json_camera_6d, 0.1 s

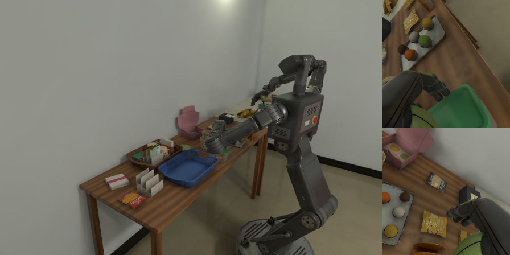R 512 -162 1880, -2 93 36, -66 -28 70, 96, tips 15 -12 123, 21 106 124, 4 106 125, -13 107 122, -28 104 102. L 211 148 1703, -17 93 33, -49 21 -84, 72, tips 15 -3 125, 23 -90 125, 7 -90 125, -10 -42 58, -22 -41 53. Base. Camera 830, 2 -93 -36
{"right": {"position": [0.512, -0.162, 1.880], "rotation": [-0.752, 0.222, -0.621, -0.659, -0.281, 0.697], "gripper": 0.096, "thumb": [0.015, -0.012, 0.123], "index": [0.021, 0.106, 0.124], "middle": [0.004, 0.106, 0.125], "ring": [-0.013, 0.107, 0.122], "little": [-0.028, 0.104, 0.102]}, "left": {"position": [0.211, 0.148, 1.703], "rotation": [0.854, 0.308, -0.419, -0.491, 0.213, -0.845], "gripper": 0.072, "thumb": [0.015, -0.003, 0.125], "index": [0.023, -0.090, 0.125], "middle": [0.007, -0.090, 0.125], "ring": [-0.010, -0.042, 0.058], "little": [-0.022, -0.041, 0.053]}, "base": [0.000, 0.000, 0.000]}

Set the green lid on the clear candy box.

{"right": {"position": [0.512, -0.162, 1.880], "rotation": [-0.752, 0.222, -0.621, -0.659, -0.281, 0.697], "gripper": 0.096, "thumb": [0.015, -0.012, 0.123], "index": [0.021, 0.106, 0.124], "middle": [0.004, 0.106, 0.125], "ring": [-0.013, 0.107, 0.122], "little": [-0.028, 0.104, 0.102]}, "left": {"position": [0.209, 0.155, 1.706], "rotation": [0.854, 0.307, -0.420, -0.492, 0.214, -0.844], "gripper": 0.057, "thumb": [0.015, -0.010, 0.125], "index": [0.023, -0.087, 0.125], "middle": [0.007, -0.087, 0.125], "ring": [-0.010, -0.042, 0.058], "little": [-0.021, -0.041, 0.053]}, "base": [0.000, 0.000, 0.000]}
